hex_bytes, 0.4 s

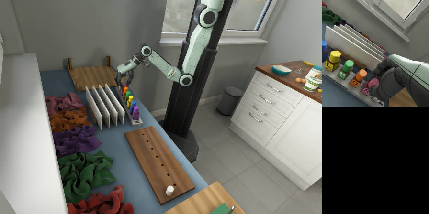R -140 613 1038, -3 100 -2, -91 -4 -42, 21, tips 19 35 148, 31 74 150, 8 75 150, -14 52 67. Base. Camera 709, 10 58 81, 99 -17 0

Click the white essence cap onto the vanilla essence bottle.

80A80073C800800800A597FF7927FB7F28888008118848008017E386C800800800
